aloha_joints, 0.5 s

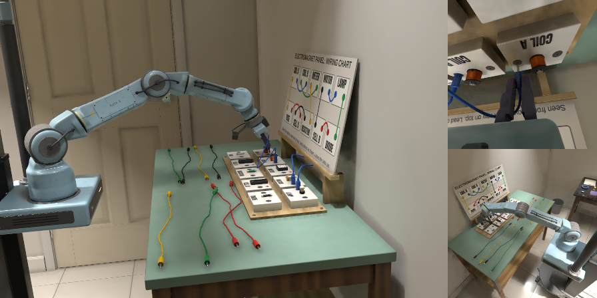R joints -24 64 -22 49 5 49 -4, 816 190 878, 46 1 -89, 0 100 1, 11. Torso joints 473. Base. Camera 468 -1476 1304, 11 96 -25, 99 -12 -6
[-0.416, 1.122, -0.384, 0.861, 0.086, 0.852, -0.078, 0.15, 0.473, 0.000, 0.000, 0.000]

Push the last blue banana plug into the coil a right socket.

[-0.411, 1.144, -0.381, 0.847, 0.089, 0.843, -0.073, 0.00, 0.473, 0.000, 0.000, 0.000]
